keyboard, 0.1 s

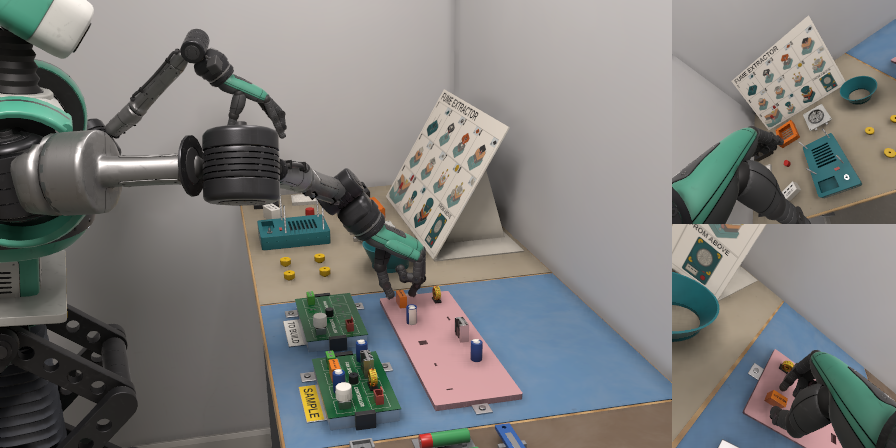R 90 584 1239, 0 100 0, 99 0 14, 12, tips 15 27 124, 15 66 126, 6 43 75, -10 40 66, -22 39 60. L -190 389 1623, 0 100 0, -95 0 -32, 96, tips 15 12 123, 21 -106 124, 4 -106 125, -13 -107 122, -28 -104 102. Base. Camera 622, -1 35 94, 100 4 0

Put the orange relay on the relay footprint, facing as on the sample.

R> f2 x6 thumb 0 2 0 index 0 -2 0
